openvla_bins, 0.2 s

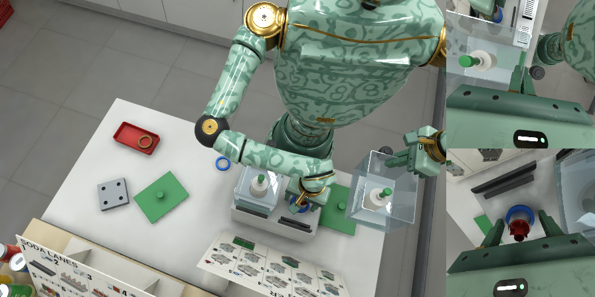R 237 165 955, 0 50 87, -90 -37 22, 72. L 439 35 813, -33 28 90, 33 -86 39, 3. Base. Camera 1869, -3 -43 -90

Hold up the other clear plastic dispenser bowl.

127 118 106 128 127 126 167 128 128 128 128 128 128 0 128 128 128
